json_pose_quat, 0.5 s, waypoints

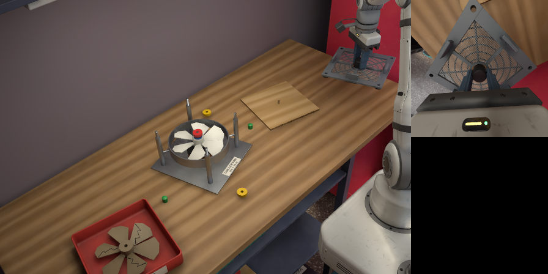R 441 -369 136, 0 -1 -100, 89 -45 0, 31. Camera -188 773 941, 60 -44 -66, -66 -75 -9
{"arm": {"position": [0.441, -0.369, 0.136], "rotation": [0.003, 0.851, 0.525, -0.002], "gripper": 0.031}}

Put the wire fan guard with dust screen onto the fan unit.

{"arm": {"position": [0.468, -0.271, 0.190], "rotation": [0.002, 0.851, 0.525, -0.002], "gripper": 0.020}}
